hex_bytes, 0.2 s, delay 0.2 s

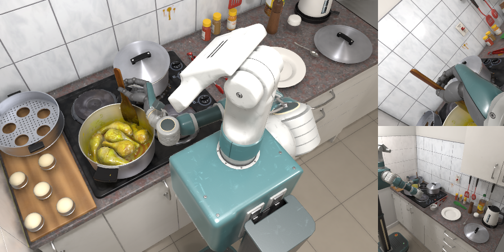R -218 837 740, -95 2 32, 32 -8 94, 2, tips 13 38 124, 23 55 124, 7 55 125, -10 43 56, -22 42 51. Base. Camera 1084, 0 82 57, 100 1 0

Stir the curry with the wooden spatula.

7F98007936C97E8805FFF800800800800800800800800800800800800800800800800800800
